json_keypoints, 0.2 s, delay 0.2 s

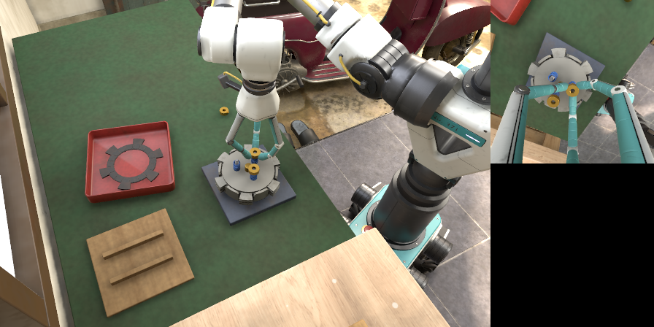R 413 -301 99, 0 0 -100, -93 37 0, 17, tips 0 -14 198, 14 7 199, -12 8 198. Camera 817 47 787, -43 -40 -81, -70 72 2
{"arm": {"points": [413.6, -300.5, 219.1, 430.0, -307.3, 99.0, 396.0, -293.9, 99.1], "thumb": [0.0, -14.4, 198.1], "index": [14.0, 6.6, 199.0], "middle": [-11.7, 8.0, 198.5]}}

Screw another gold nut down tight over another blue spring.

{"arm": {"points": [413.2, -300.4, 220.7, 439.8, -314.8, 100.6, 385.5, -286.2, 100.8], "thumb": [1.0, 16.7, 185.1], "index": [-32.0, -8.4, 175.0], "middle": [22.3, -23.0, 176.5]}}
